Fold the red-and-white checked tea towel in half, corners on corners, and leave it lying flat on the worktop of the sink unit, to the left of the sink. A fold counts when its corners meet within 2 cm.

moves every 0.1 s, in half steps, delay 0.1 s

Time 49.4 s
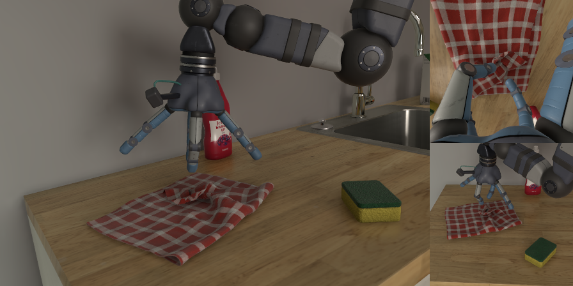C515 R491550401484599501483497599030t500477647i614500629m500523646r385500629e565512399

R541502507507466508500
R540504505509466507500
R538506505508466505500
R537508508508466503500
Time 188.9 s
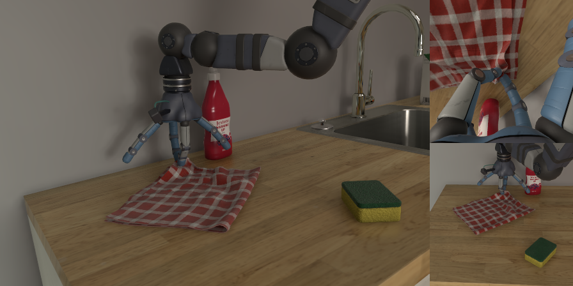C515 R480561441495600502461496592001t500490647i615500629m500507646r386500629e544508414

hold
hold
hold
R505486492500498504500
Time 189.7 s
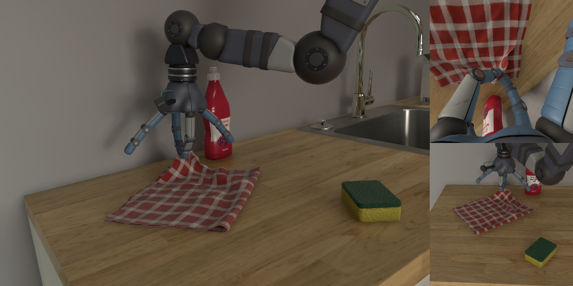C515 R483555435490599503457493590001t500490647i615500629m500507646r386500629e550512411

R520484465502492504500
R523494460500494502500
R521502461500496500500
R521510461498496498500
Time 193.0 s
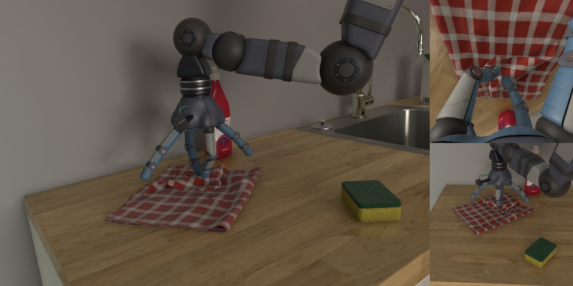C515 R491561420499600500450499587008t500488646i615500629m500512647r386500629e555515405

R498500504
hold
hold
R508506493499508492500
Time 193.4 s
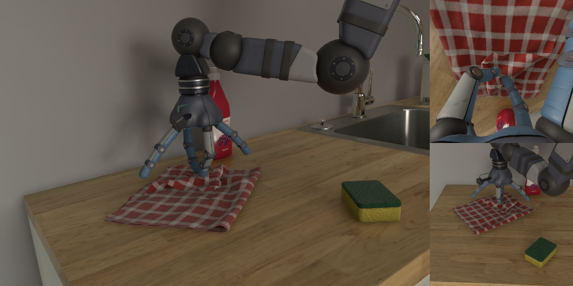C515 R491562421500600500451499587008t500488646i615500629m500512647r386500629e555515405

R515512489497514484500
R511520489497510486500
R508526495497504492500
R504518498
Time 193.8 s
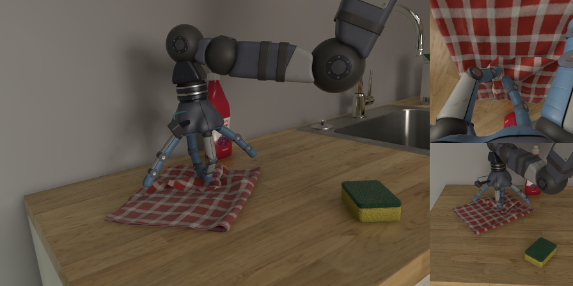C515 R494566419508600498457505590008t500488646i615500629m500512647r386500629e553514405

hold
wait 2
R500502500
R500506500
R502508500
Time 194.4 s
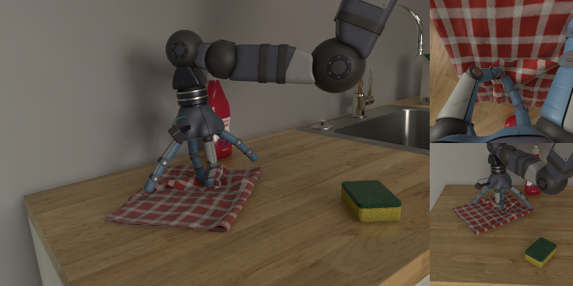C515 R494567419508600498457505590008t500488646i615500629m500512647r386500629e553514405

R502508500
R500506500
hold
hold
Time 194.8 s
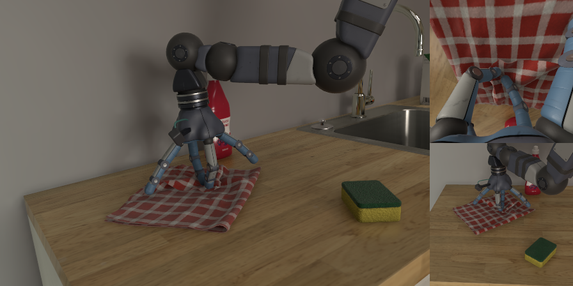C515 R494568419508600498457505590006t500488646i615500629m499510646r386500629e553514405

R502504500
R502506500
hold
hold
Rt500489501
Rt500488501
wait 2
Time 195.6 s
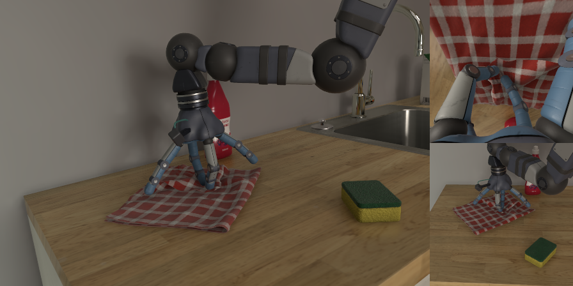C515 R494568419508600498457505590013t500480646i615500629m500509645r386500629e554514405

hold
R502504498500500498500
hold
hold
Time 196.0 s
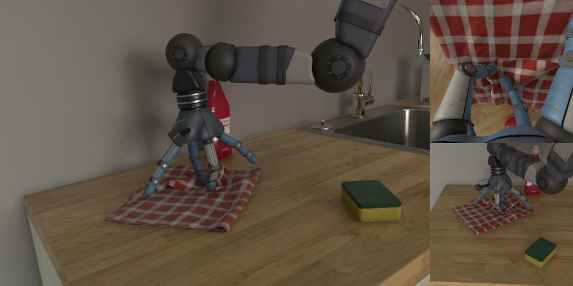C515 R494568419509600498457505590014t500479646i615500629m500509645r386500629e553514405

hold
R502504500500500504500
R502506500501500508500
hold
R502504498
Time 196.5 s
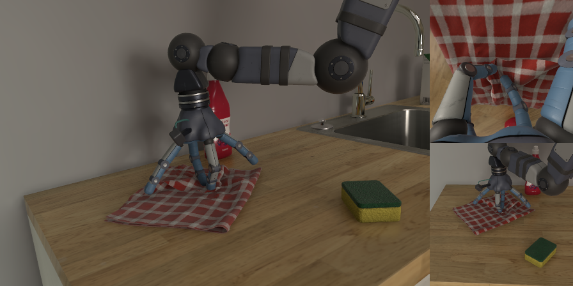C515 R494568419505600498457504590014t500479646i615500629m499509645r386500629e555515405

hold
hold
Rt500486501
hold
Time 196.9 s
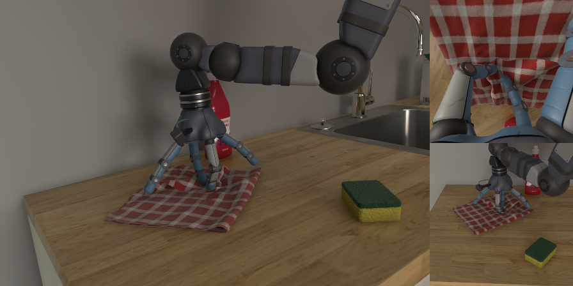C515 R494568419505600498457504590019t500473646i615500629m499509645r386500629e555515405

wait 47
R502506500
hold
hold
R502506498t500485501
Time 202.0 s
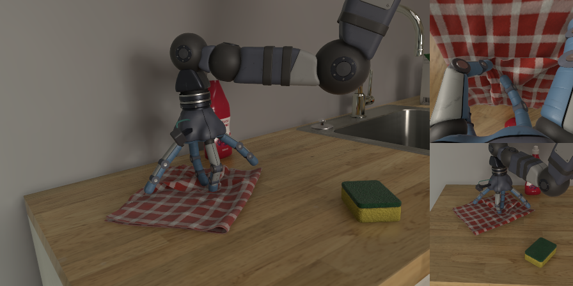C515 R494568419505600498457504590024t500468646i615500629m499508645r386500629e555515405

Rt500483501
hold
R502506500502500500500
hold
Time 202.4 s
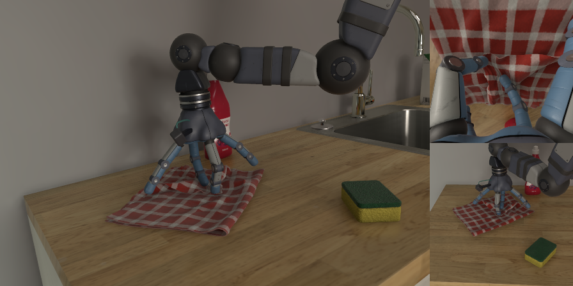C515 R494568419505600499457503590033t500458646i615500629m500506644r386500629e555515405

hold
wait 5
R504504498500500498500
R502502498500500496500
hold
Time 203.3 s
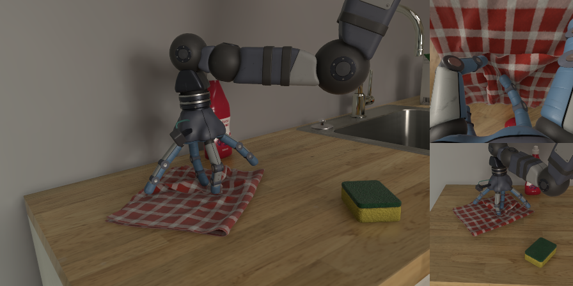C515 R494568419507600498457505590036t500455646i615500629m500507644r386500629e554515405

hold
R502504500
hold
Rt500486500
Rt500484500
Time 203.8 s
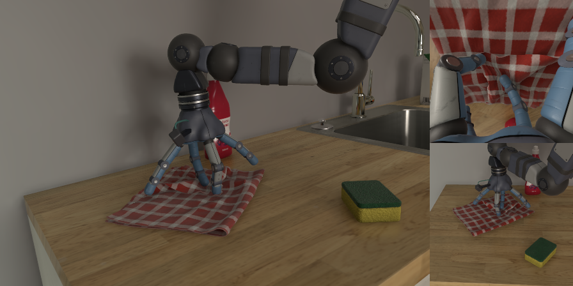C515 R494568419507600498457504590038t500453647i615500629m500507644r386500629e554515405

hold
hold
hold
hold
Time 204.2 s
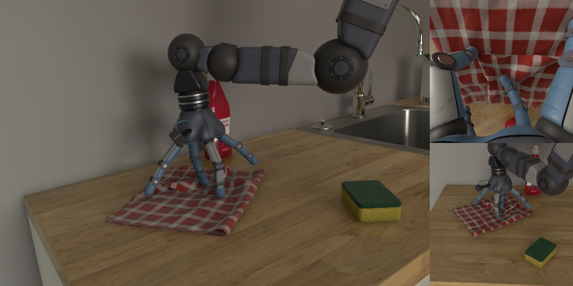C515 R494568419507600499457504590053t500437647i615500629m500507644r386500629e554515405

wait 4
R504496494
R507492487
R509494481500500502500
R509498477
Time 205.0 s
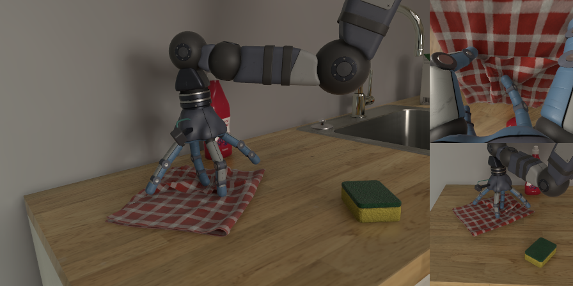C515 R495567417506600499457504590058t500437647i615500629m500511646r386500629e556515404

R507500480502498502500
R503500490
hold
hold
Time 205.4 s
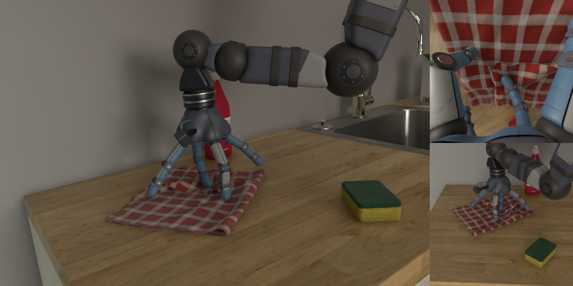C515 R496567414505600500456502590058t500437647i615500629m500511647r386500629e558516403

Rt500518500
Rt500523501
Rt500522501
Rt500520500
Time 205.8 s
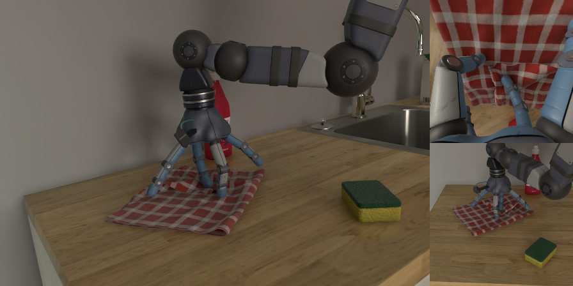C515 R496567414505600500456503590036t500459648i615500629m500511647r386500629e558516403

Rt500516499
Rt500510499
hold
hold
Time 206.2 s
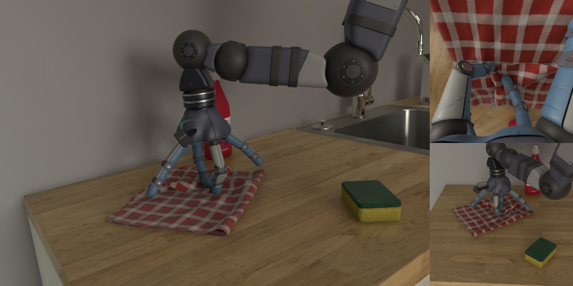C515 R496567414505600500456503590021t500474647i615500629m500511647r386500629e558516403

hold
R502500494500500504500
R503502488500500506500
R507502484500502506500
R505502486
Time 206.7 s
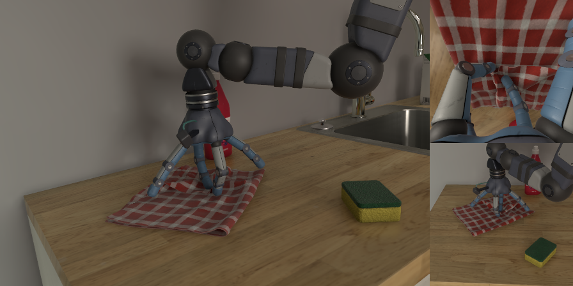C515 R496567412502600500457501590021t500474647i615500629m500511647r386500629e560517402

R505502486500500504500
R505500488
R503500492
hold
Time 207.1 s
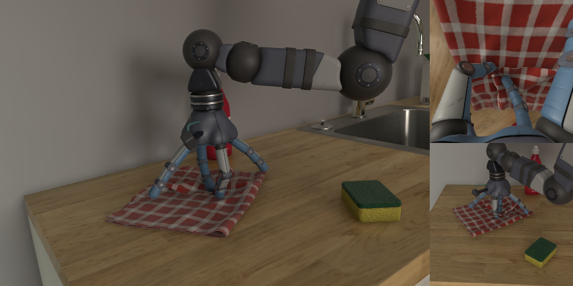C515 R497567409500600500457500590021t500474647i615500629m500511647r386500629e562518401

R500500500
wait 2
R500498498500502500500
R502496496
R502496494500504500500
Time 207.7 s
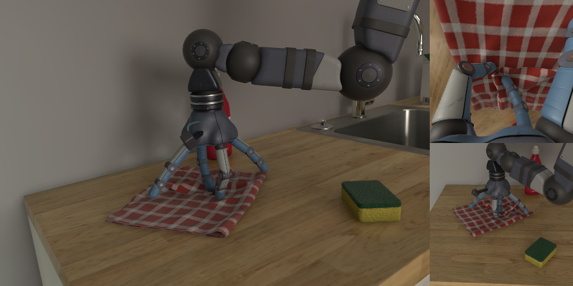C515 R497567409500600500458500591021t500474647i615500629m500511647r386500629e563518401

R503500492500508500500
R503500492
R502500496500502500500
hold
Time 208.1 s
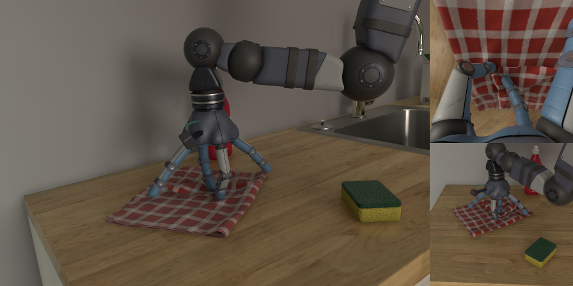C515 R498567408500600500461500592021t500474647i615500629m500511647r386500629e563518400

R500500500
R500496500
R500490500
R500486498500502500500
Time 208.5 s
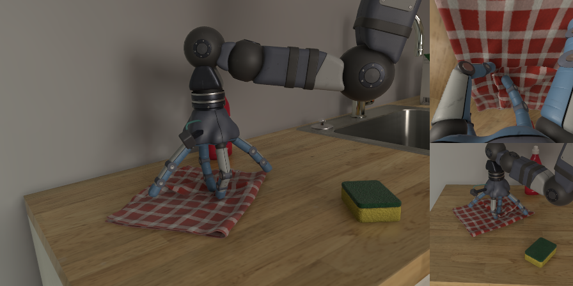C515 R498566408500600500461500592021t500474647i615500629m500511647r386500629e563518400

R502488494500504500500
R503494490500506500500
R505498488500508500500
R503500490
